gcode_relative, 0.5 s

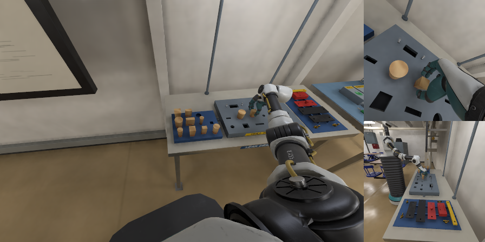R 456 -688 60, -7 1 -100, 95 -32 -7, 43, tips 15 18 124, 24 76 125, 6 76 125, -10 41 65, -21 40 58. Base. Head -23 49. Camera 64 -37 672, 61 -25 -75, -39 -92 0

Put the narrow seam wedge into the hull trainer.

G91 G1 X0.1 Y9.9 Z24.2 A0.0 B0.0 C0.0 S43.2
M100 (ring) 0.0 -1.1 0.2
M100 (little) -0.4 -1.0 1.1
